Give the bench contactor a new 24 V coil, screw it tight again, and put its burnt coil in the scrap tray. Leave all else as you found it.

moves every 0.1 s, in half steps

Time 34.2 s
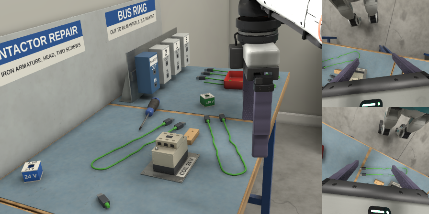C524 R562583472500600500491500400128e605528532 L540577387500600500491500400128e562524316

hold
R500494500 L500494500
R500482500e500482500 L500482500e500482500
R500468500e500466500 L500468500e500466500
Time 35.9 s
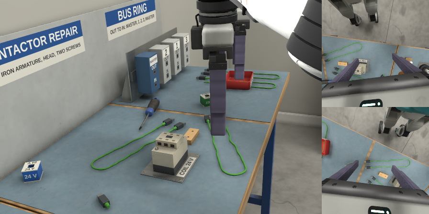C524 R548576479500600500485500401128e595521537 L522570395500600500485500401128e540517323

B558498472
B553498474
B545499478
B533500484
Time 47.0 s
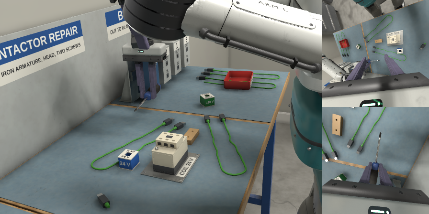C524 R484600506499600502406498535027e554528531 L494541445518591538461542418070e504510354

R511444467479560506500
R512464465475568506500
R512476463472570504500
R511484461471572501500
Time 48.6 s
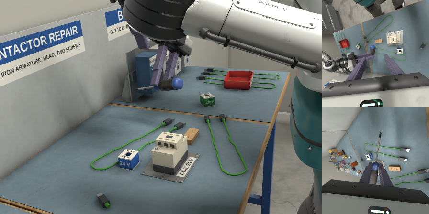C524 R495582472470572437572560534027e582531548 L494541445518591538461542418070e504510354

R512480463453550464500
R514482462452546460500
R514480464452544458500
R514478464454542458500
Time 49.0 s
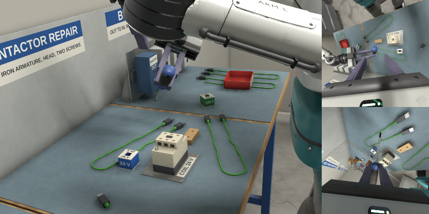C524 R498578464465557426591538486027e587533549 L494541445518591538461542418070e504510354

R512476463454538458500
R509464460456532459500
R505452461462526464500
R498452467477516478500
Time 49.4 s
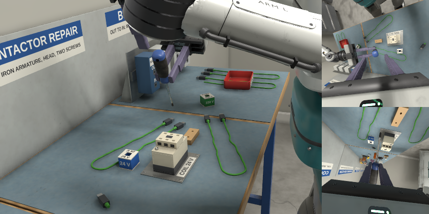C524 R499570456461544419591503458027e589534550 L494541445518591538461542418070e504510354

R497460476489506491500
R496476489
hold
hold
hold
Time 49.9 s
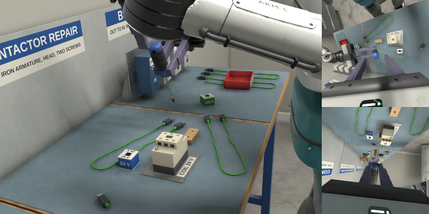C524 R498566454461542418590500457027e588532550 L494541445518591538461542418070e504510354

L502516506
L506532513
L511552522e494518500
L513564529e493522504
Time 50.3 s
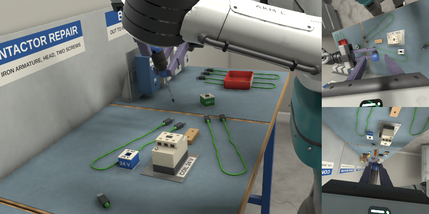C524 R498566454461542418590500457027e588532550 L495547447518591538461542418070e503513354

L513562528
L511552522
L507540517
L506528513500500500460
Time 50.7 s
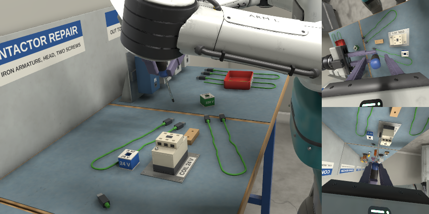C524 R498566454461542418590500457027e588532550 L498559453518591538461542418070e501518356

L504516505500500500460
L501504502500500500460
L500500500500500500460
L500498500500500500462
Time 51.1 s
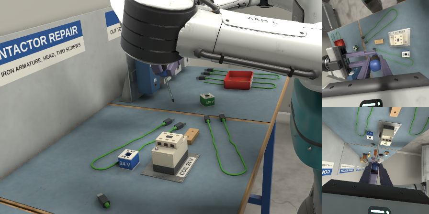C524 R498566454461542418590500457027e588532550 L498561453518591538461542418030e501519357

hold
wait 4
R500500500500500500529
hold
hold
